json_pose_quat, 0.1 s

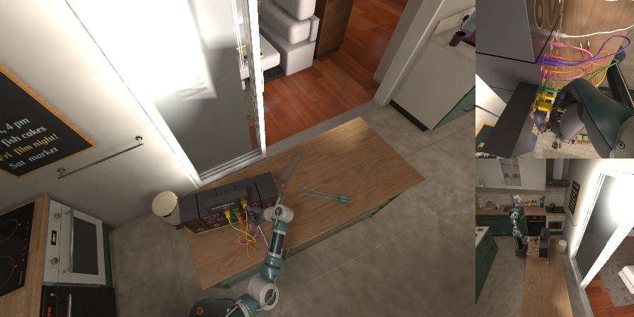R 592 -352 1147, 30 95 3, -13 7 -99, 0, tips 17 34 107, 19 53 108, 7 44 67, -10 41 59, -21 41 53. Base. Camera 237 -470 2213, 53 11 -84, -2 -99 -14
{"arm": {"position": [0.592, -0.352, 1.147], "rotation": [0.715, -0.679, 0.158, -0.057], "gripper": 0.000, "thumb": [0.017, 0.034, 0.107], "index": [0.019, 0.053, 0.108], "middle": [0.007, 0.044, 0.067], "ring": [-0.010, 0.041, 0.059], "little": [-0.021, 0.041, 0.053]}, "base": [0.000, 0.000, 0.000]}

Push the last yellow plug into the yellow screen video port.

{"arm": {"position": [0.594, -0.352, 1.148], "thumb": [0.017, 0.039, 0.104], "index": [0.020, 0.047, 0.105], "middle": [0.007, 0.045, 0.065], "ring": [-0.010, 0.041, 0.058], "little": [-0.021, 0.041, 0.052]}}
